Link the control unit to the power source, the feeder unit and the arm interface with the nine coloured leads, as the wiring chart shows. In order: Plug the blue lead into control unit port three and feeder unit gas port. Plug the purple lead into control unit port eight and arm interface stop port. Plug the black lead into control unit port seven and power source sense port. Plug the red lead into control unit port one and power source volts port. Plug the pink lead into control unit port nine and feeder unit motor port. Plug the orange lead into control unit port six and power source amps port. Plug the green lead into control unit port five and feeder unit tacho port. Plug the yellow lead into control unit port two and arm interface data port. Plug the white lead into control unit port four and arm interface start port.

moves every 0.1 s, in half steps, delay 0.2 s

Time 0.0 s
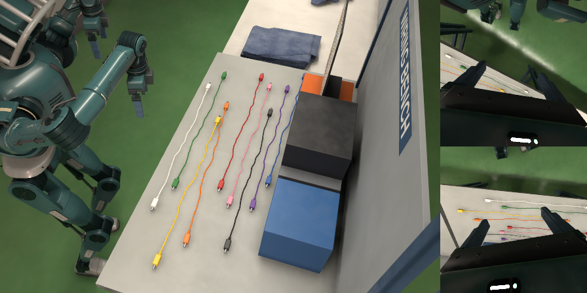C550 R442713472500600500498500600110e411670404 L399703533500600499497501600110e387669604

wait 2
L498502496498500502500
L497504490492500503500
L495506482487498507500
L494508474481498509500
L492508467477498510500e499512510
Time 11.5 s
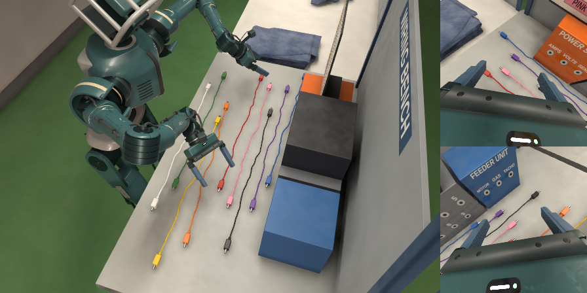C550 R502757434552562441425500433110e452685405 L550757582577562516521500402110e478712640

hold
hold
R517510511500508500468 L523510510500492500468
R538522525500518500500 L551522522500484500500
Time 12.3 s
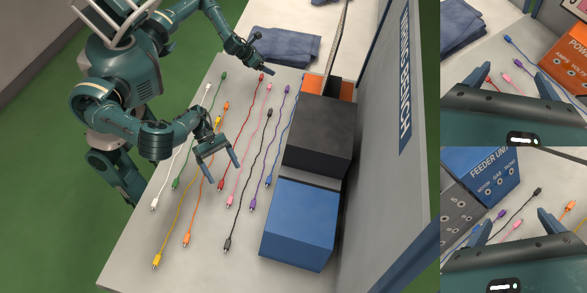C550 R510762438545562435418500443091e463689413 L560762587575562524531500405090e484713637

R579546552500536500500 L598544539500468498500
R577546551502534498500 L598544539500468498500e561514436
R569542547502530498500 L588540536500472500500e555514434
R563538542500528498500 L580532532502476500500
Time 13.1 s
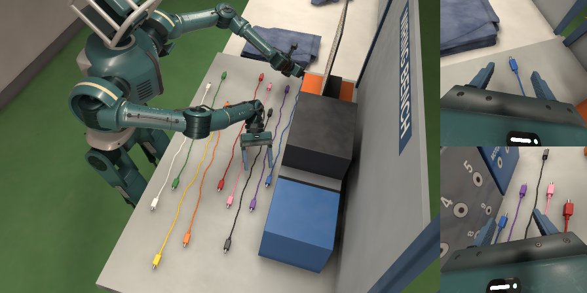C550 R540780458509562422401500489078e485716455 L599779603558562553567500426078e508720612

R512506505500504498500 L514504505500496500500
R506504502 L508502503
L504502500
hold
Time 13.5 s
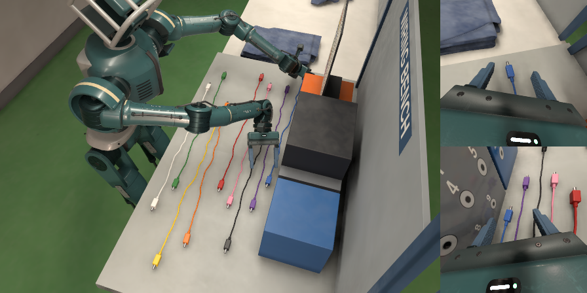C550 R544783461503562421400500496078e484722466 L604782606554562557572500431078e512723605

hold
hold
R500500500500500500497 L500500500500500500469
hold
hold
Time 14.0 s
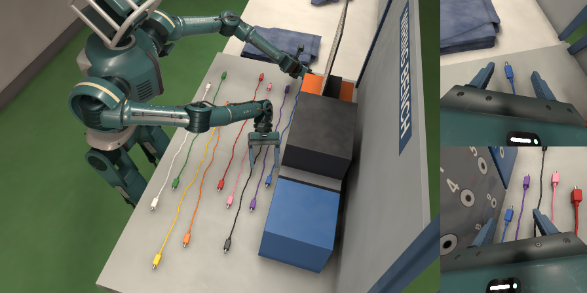C550 R544783461504562421400500495078e484721466 L605782606554562557572500431078e512723605

hold
hold
hold
R500502498 L502504502
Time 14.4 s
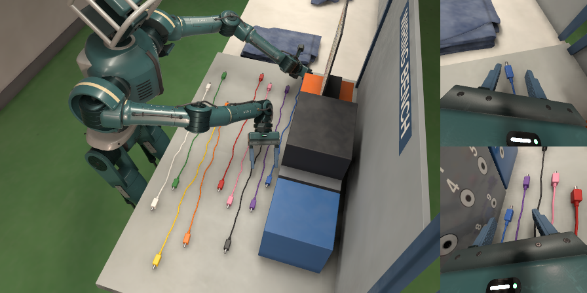C550 R544783461504562421400500495075e484721466 L605782606554562557572500431047e512723605

R501520486500504500500 L505522510500504500500
R502540472500508500500 L511542521500506500500
R502546478500506500500 L511548519500506500500
R501540488500504500460 L505542508500504500500
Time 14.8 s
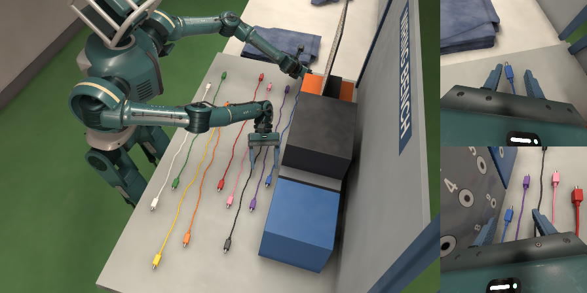C550 R544786459502562421400500498075e484725467 L606785607555561556571500430047e512725604

R500524498500502500460 L500524502
R500508504500500500460
R498500506500498500467 L500500500
R497500508
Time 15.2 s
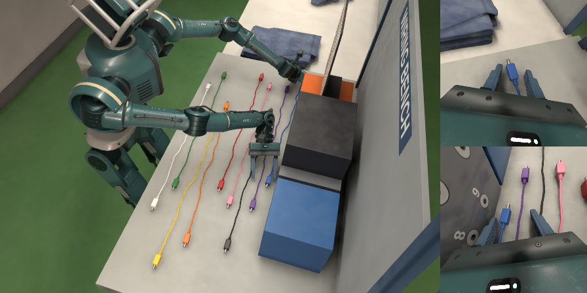C550 R545793457499562421400500500059e482730470 L607792609557561555570500428047e512728603

R497500508
R497500508
R497500508
R500500504
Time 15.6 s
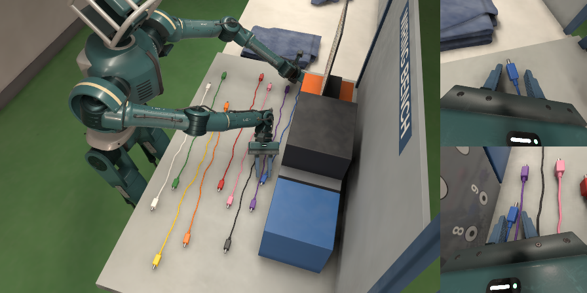C550 R544793458500562421400500500031e483730470 L607792609557561555570500428047e512728602

R503500490
R506500478
R503500482
R500500494
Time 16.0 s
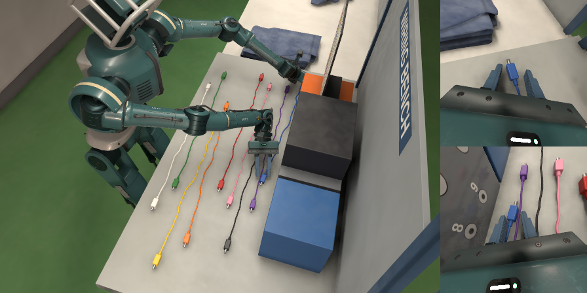C550 R544793459500562421400500500031e483730470 L607792609557561555570500428047e512728602

hold
R500498500500500500470 L500500500500500500460
R500500500 L500500500500500500460
L500500500500500500460
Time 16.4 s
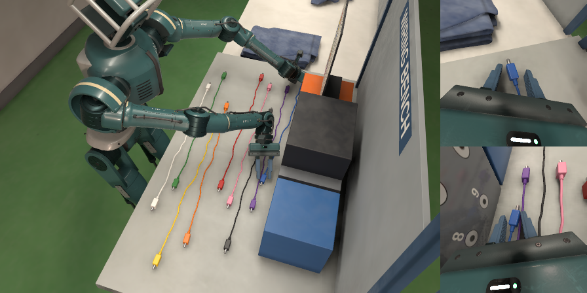C550 R544793456500562421400500500030e483729468 L607792609557561555570500428047e512728602

L500500500500500500464
hold
hold
hold
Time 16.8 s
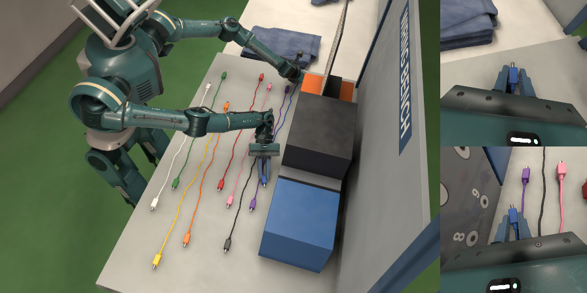C550 R544793456500562421400500500017e483729468 L607792609557561555570500428019e512728602

hold
L500500500500500500513
hold
hold
hold
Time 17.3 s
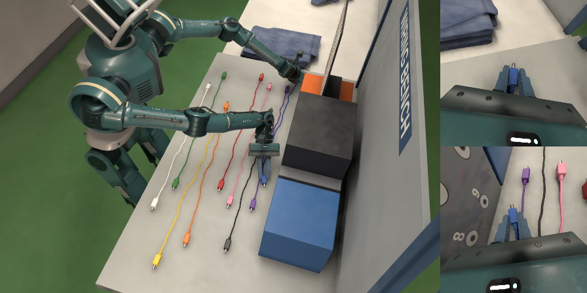C550 R544793456500561421400500499017e483729468 L607792609557561555570500428025e512728603

L498500498
L492500493
L491500491500500500470
hold
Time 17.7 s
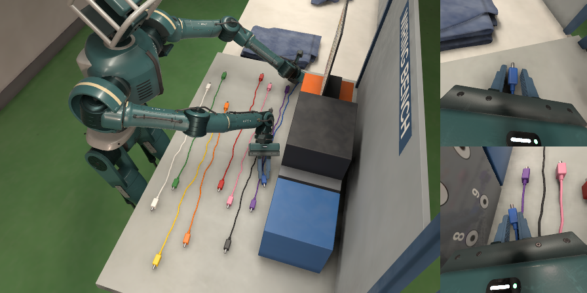C550 R544793456500561421400500499017e483729468 L606792609557561555570500428030e512728603

hold
hold
hold
hold
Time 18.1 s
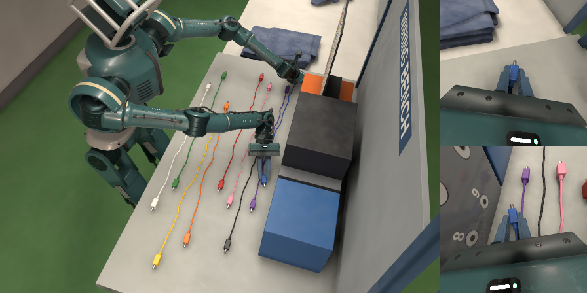C550 R544793456500561421400500499017e483729468 L605792608557561555570500428017e511728603

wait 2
R496480502 L490480499
R492456501e510456465 L478454496
R484428495e512430449 L463424491e483454549
R473414484500498500500 L449412476500502500500e478448553
R463424451500490500500 L440428442500506500500
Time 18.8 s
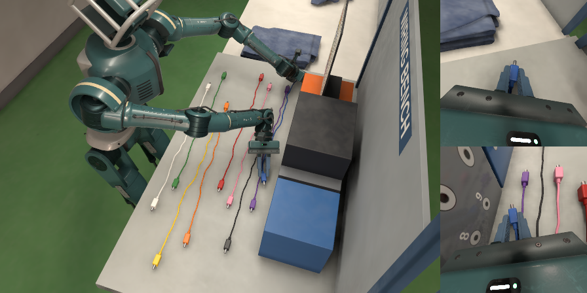C550 R544788457501562421400500499017e484725464 L603787608557561555569500428017e510725607

R455448419500484500500 L434452407500510500500
R453468399500482502500 L434470387500512500500
R451480394500482502500 L436480383500512502500
R451484394500480500500e441456390 L438486383500514502500
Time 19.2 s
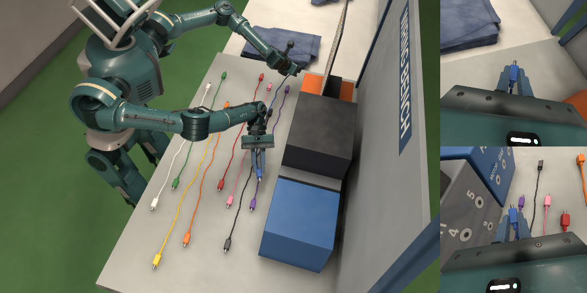C550 R536773447507562422400501492017e483709443 L591772595560561552566499425017e506717615

R451486394500478500500e431456397 L438486383500514502500
R451486394500478502500e421462402 L438486385500514500500
R451486394500480502500e410476406 L440486388500514500500
R451484396502480500500e392496402 L440486388500512500500
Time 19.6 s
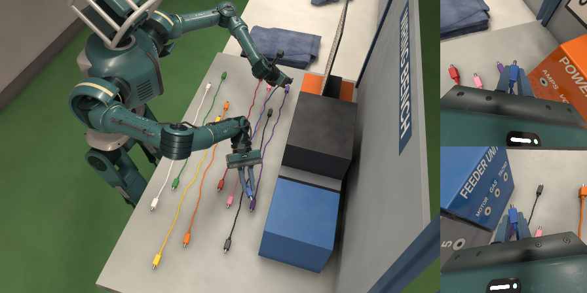C550 R526769424519562424403500476017e470699418 L577769570564562545558500418017e510716609

R451486396502480500500e378518405 L440486388500512502500
R451486396500478500500e367530417 L440488388500516502500
R455486401500476500500e360532432 L443488390500518500500
R469490426500466500500 L451488392498522500500
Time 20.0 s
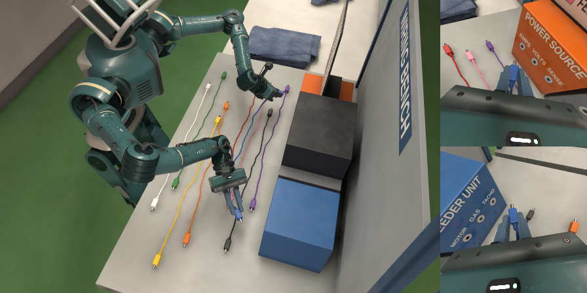C550 R515766402530563429408500461017e447698397 L565765545568562539549500413017e516717595

R490496463500454500500 L457488393500530502500
R517504517498446500500e437524486 L466492389500538502500
R538512561498444498500 L474494384498546500500
R550518586500444498500 L482496380500554500500e501488454
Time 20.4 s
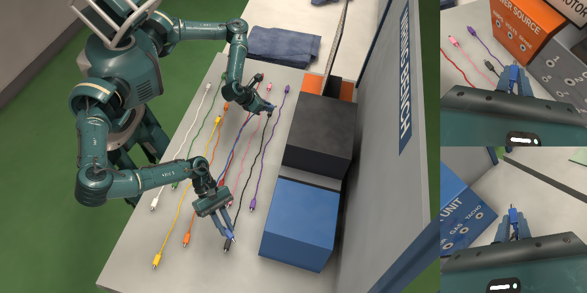C550 R509764386550564441424500435017e418705386 L553762518574562524530501405017e520717576

R556518592500446500500 L488500381500560500500e500484466
R558522582500452500500 L496504383500558500500
R560526564502460500500 L505508392498552500500
R550526533502476500500 L519516427498532502500
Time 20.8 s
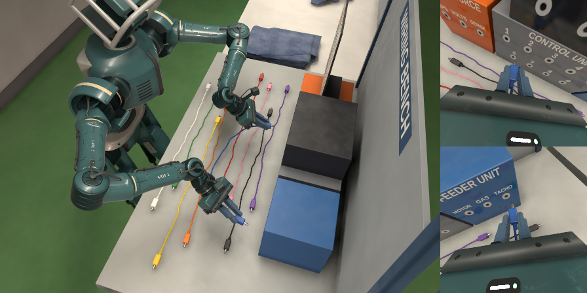C550 R519767402568563463453499412017e421706386 L550762495578562497496501400017e520715568

R538520507 L528520468500514502500
R522514496 L525516490500504500500
R512506495 L516508497
L508504499
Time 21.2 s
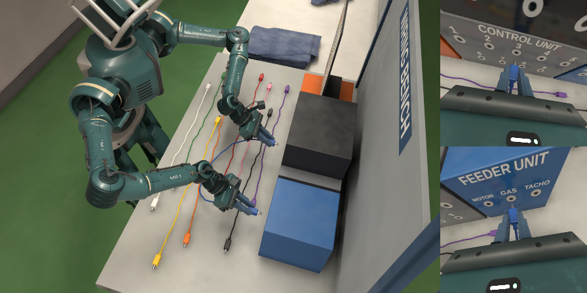C550 R530773410574563477471500404017e431707389 L554765479574563477471500404017e520716563

R502502500
hold
hold
hold
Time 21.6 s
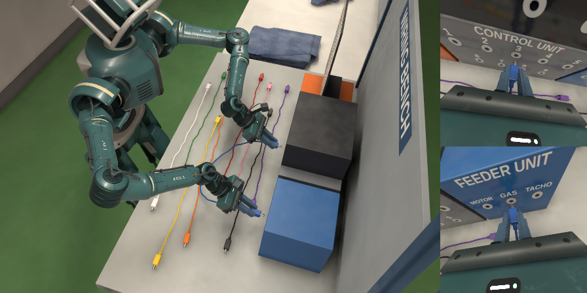C550 R531774410574563477470500404017e431707389 L555766478575563477471500404017e520716563

R504500500 L504500498
R506500498 L506502496
R506502498 L512502495
R504502498 L519500493
R504500498 L521500493
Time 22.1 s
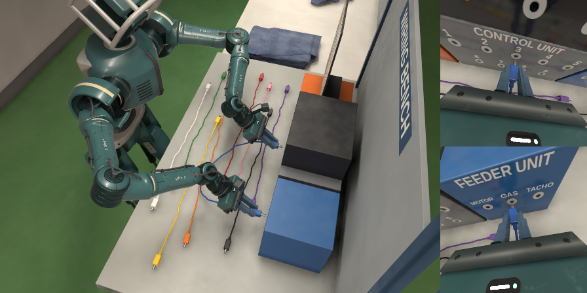C550 R532774410574563477470500404017e432707389 L556766478575563477471500404017e519717563

R506498498 L522500494
R510498497 L529502490
R516502495 L537504489
R521502493 L531504490
